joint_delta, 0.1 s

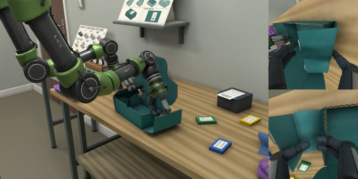R joints -18 18 78 -43 -104 -79, 567 -152 56, 6 -5 -100, 0 100 -5, 13, tips 0 -16 129, 12 15 131, -12 15 131. L joints -6 8 97 -3 -94 -84, 556 89 96, 17 -63 -76, 13 78 -61, 98, tips 0 59 145, 12 -56 147, -12 -55 146. Torso joints 676. Base. Camera -68 -1004 575, 48 80 -35, 85 -53 -4

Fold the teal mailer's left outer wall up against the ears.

R497505472493507512506t500500500i500502502m500508506 L560508467629516448495t500496501i500503501m500502501 T499 B500500500
